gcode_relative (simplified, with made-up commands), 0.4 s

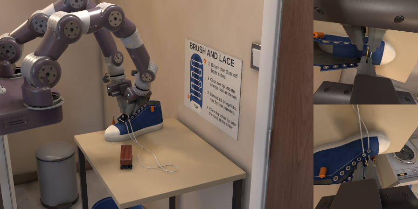R 459 -49 125, -8 52 -85, -100 -4 7, 12. L 454 2 111, 8 -17 -98, -100 1 -8, 2. Base. Camera -353 -1557 782, 50 80 -35, 85 -53 -1

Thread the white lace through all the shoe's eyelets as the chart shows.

T1 G91 G1 X-0.3 Y11.0 Z1.2 A-15.9 B1.6 C-0.3 S12.1
T2 G91 G1 X1.0 Y4.5 Z2.7 A-14.9 B-0.3 C0.1 S0.1
